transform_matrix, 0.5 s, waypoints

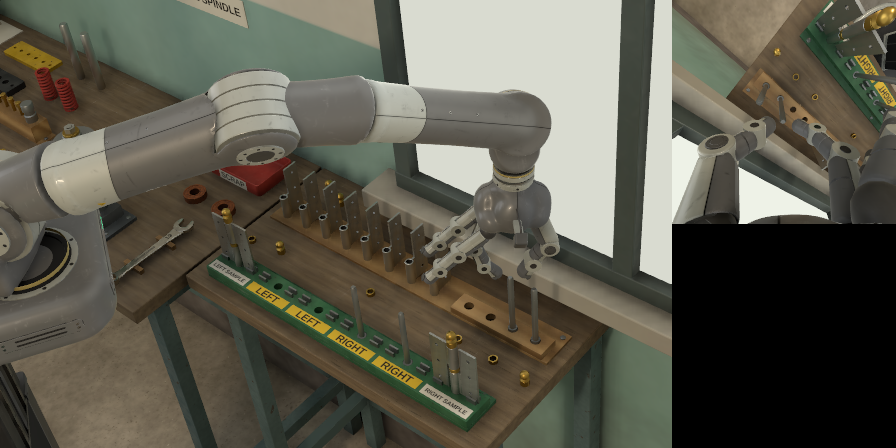R 746 -78 162, -6 2 -100, -95 32 6, 21, tips 0 -24 176, 30 125 157, 0 21 178, -30 124 157. Camera 301 -1243 1365, 12 75 -65, 95 -28 -14
matrix: -0.320 -0.946 -0.060 0.746 -0.947 0.319 0.020 -0.078 0.000 0.063 -0.998 0.162; gripper: 0.021; thumb: 0.000 -0.024 0.176; index: 0.030 0.125 0.157; middle: 0.000 0.021 0.178; ring: -0.030 0.124 0.157

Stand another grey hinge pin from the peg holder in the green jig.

matrix: -0.320 -0.945 -0.060 0.747 -0.947 0.319 0.020 -0.076 0.000 0.063 -0.998 0.136; gripper: 0.010; thumb: 0.000 -0.019 0.176; index: 0.030 0.124 0.157; middle: 0.000 0.015 0.178; ring: -0.030 0.124 0.158
